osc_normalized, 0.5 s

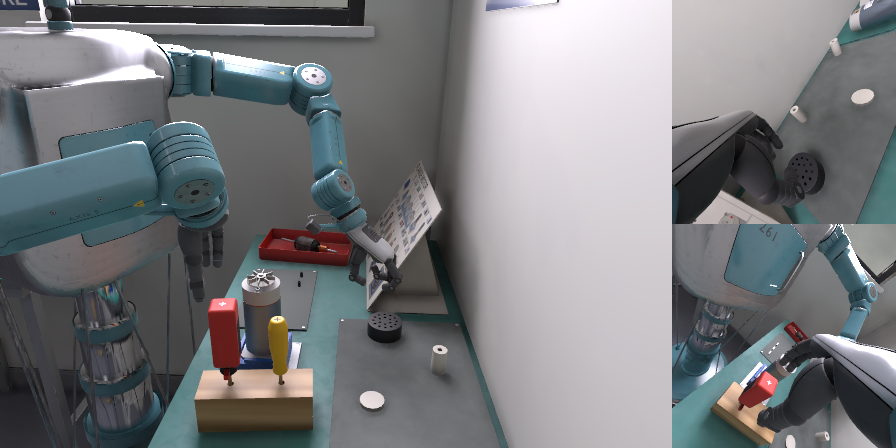R 410 -121 297, -5 4 -100, -48 88 6, 71, tips 15 4 124, 24 90 125, 6 89 125. L 524 243 118, 0 0 -100, -100 -1 0, 20, tips 17 -22 107, 17 -72 108, 7 -43 75. Base. Camera 832 -574 619, -40 83 -38, 90 44 1

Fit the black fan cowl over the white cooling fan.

[0.000, 0.000, 0.000, 0.000, 0.000, 0.000, -0.47, 0.000, 0.000, 0.000, 0.000, 0.000, 0.000, 0.000, 0.000, 0.000, 0.106, 0.128, -0.213, 0.008, 0.008, 0.000, 0.58, 0.000, 0.000, 0.000, 0.000, 0.000, 0.000, 0.000, 0.000, 0.000, 0.000, 0.000, 0.000]
